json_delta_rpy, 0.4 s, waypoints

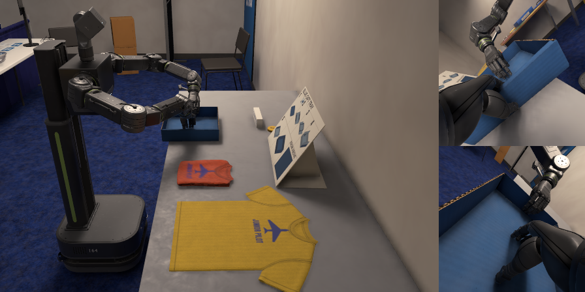R 496 -47 14, 1 0 -100, 16 99 0, 72, tips 10 -1 106, 17 83 106, 3 84 104, -11 85 103, -23 84 88. L 513 144 19, 0 -21 -98, 0 98 -21, 6, tips 14 -40 102, 17 -58 105, 3 -59 105, -10 -58 102, -23 -61 92. Base. Camera 627 -1747 808, 2 89 -46, 100 -2 1

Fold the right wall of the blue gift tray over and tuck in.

{"right": {"position": {"x": -1.2, "y": -2.7, "z": -13.6}, "rotation": {"roll": -0.2, "pitch": 0.7, "yaw": 0.1}, "grip": 0.93, "thumb": {"thumb_x": 3.1, "thumb_y": -2.3, "thumb_z": 0.0}, "index": {"index_x": 0.1, "index_y": 0.4, "index_z": 0.0}, "middle": {"middle_x": 0.4, "middle_y": 0.0, "middle_z": 1.4}, "little": {"little_x": 0.0, "little_y": 1.2, "little_z": -0.3}}, "left": {"position": {"x": 1.2, "y": -4.2, "z": -1.8}, "rotation": {"roll": 6.3, "pitch": 0.3, "yaw": 0.5}, "grip": 0.01, "thumb": {"thumb_x": 4.6, "thumb_y": -33.8, "thumb_z": -25.9}, "index": {"index_x": -0.4, "index_y": 10.7, "index_z": -2.8}, "middle": {"middle_x": 0.3, "middle_y": 5.8, "middle_z": -2.0}, "ring": {"ring_x": 0.2, "ring_y": 7.1, "ring_z": -1.9}, "little": {"little_x": -0.3, "little_y": 2.2, "little_z": 0.0}}, "base": {"forward": 0.0, "left": -0.2, "turn_left": 0.0}}
